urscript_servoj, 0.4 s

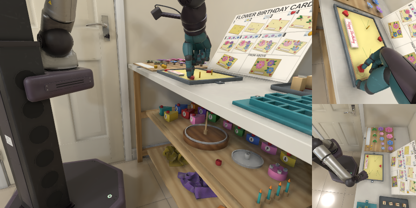R joints 99 39 20 81 27 65 -105, 210 -486 817, 0 0 -100, 99 17 0, 18, tips 15 24 125, 15 70 126, 6 43 74, -10 40 66, -22 39 59. Torso joints 504. Base. Camera -352 -697 901, 81 50 -31, 52 -85 0
servoj([1.7269, 0.6874, 0.3528, 1.4222, 0.4748, 1.1388, -1.8326])
rq_move(208)
set_thumb([0.015, 0.024, 0.125])
set_index([0.015, 0.070, 0.126])
set_middle([0.006, 0.043, 0.074])
set_ring([-0.010, 0.040, 0.066])
set_little([-0.022, 0.039, 0.059])
set_torso([0.504])
set_base([0.000, 0.000, 0.0000])

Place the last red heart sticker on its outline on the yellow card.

servoj([1.6520, 0.6670, 0.3715, 1.4608, 0.4861, 1.0727, -1.7726])
set_index([0.014, 0.070, 0.125])
set_little([-0.021, 0.039, 0.059])
